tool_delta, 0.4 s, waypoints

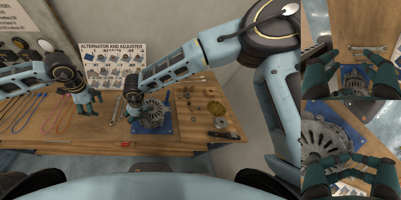R -63 467 238, -6 100 6, -78 0 -62, 1, tips 19 -9 109, 19 9 109, -19 4 107, -19 -5 107. L -258 413 254, 0 100 1, 1 -1 100, 55, tips 19 35 132, 19 -36 131, -19 -35 131, -19 35 131. Base. Head 0 54. Camera 576, 0 81 58, 100 0 0

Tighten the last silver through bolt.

R501500502501499507499t500515486i500479478m500483482r500518482 L499500500500500500499t500501500i500500500m500500500r500500500 B500499500 E500500
